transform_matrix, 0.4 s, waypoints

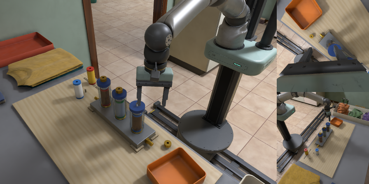R 761 87 206, 10 6 -99, 72 -69 4, 72. Base. Camera 1178 445 688, -55 -56 -63, -72 69 1
matrix: 0.686 0.720 0.104 0.761 0.719 -0.693 0.056 0.087 0.112 0.036 -0.993 0.206; gripper: 0.072
base: 0.000 0.000 0.000

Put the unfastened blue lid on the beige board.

matrix: 0.843 0.518 0.146 0.780 0.512 -0.856 0.076 0.038 0.164 0.010 -0.986 0.193
